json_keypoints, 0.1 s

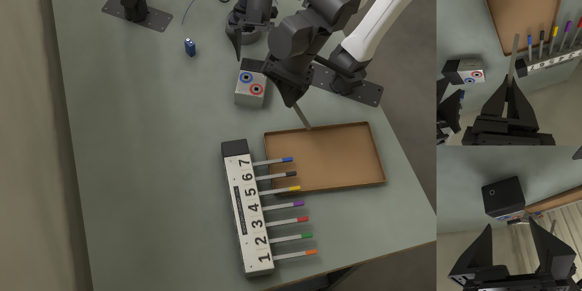R 135 81 81, 72 19 -67, -19 98 8, 75. L 258 209 144, 29 -26 -92, 96 12 26, 7. Camera 803 286 985, -41 -19 -89, -41 91 -1
{"right": {"points": [48.5, 57.6, 161.4, 143.6, 34.2, 77.3, 125.5, 127.2, 84.7]}, "left": {"points": [223.0, 240.1, 254.5, 270.5, 210.2, 147.6, 244.6, 206.8, 140.5]}}

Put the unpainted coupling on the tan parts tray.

{"right": {"points": [50.0, 51.4, 180.9, 145.7, 32.5, 96.4, 127.9, 125.0, 109.0]}, "left": {"points": [225.1, 247.4, 243.6, 273.1, 239.6, 133.4, 254.1, 238.6, 127.0]}}
